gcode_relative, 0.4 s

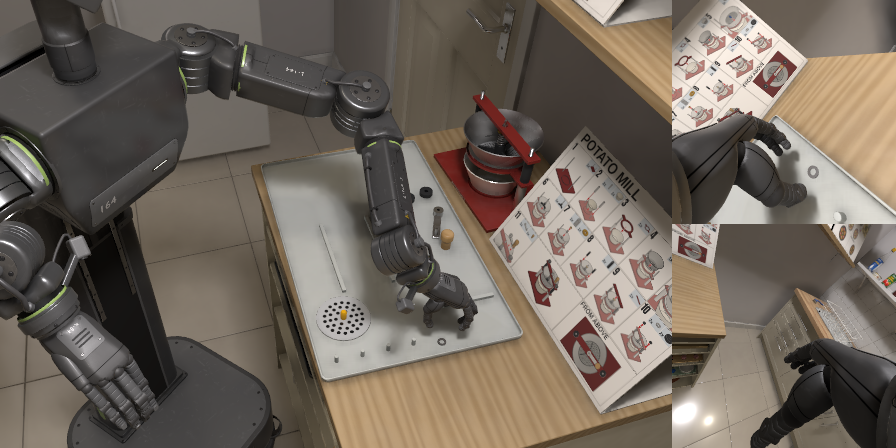R 402 -300 318, 0 0 -100, 100 0 0, 81, tips 13 -10 103, 18 89 104, 3 90 105, -11 90 102, -24 88 86. L 621 196 49, 0 0 -100, -83 -56 0, 44, tips 13 -11 104, 20 -67 105, 5 -67 105, -9 -34 56, -18 -33 51. Base. Camera 848 -521 1012, -38 60 -70, 84 54 0

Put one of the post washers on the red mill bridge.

T2 G91 G1 X0.9 Y-4.0 Z-3.6 A0.0 B0.0 C0.0 S43.7
